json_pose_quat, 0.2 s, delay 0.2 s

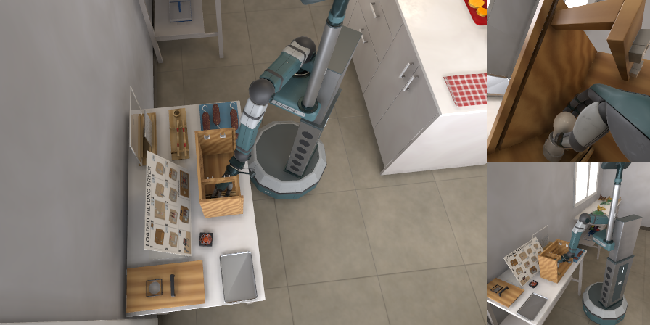R 111 662 858, -16 56 -81, 39 79 47, 36, tips 12 21 124, 22 71 125, 4 72 125. Base. Camera -190 1060 2426, 18 -36 -92, -89 -46 1
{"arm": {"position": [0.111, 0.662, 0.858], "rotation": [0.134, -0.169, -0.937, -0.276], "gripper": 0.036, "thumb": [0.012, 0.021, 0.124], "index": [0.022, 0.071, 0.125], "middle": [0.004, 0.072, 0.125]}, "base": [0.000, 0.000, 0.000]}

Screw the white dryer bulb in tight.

{"arm": {"position": [0.111, 0.663, 0.858], "rotation": [0.010, -0.066, -0.966, -0.252], "gripper": 0.043, "thumb": [0.011, 0.017, 0.124], "index": [0.022, 0.076, 0.125], "middle": [0.004, 0.076, 0.125]}}
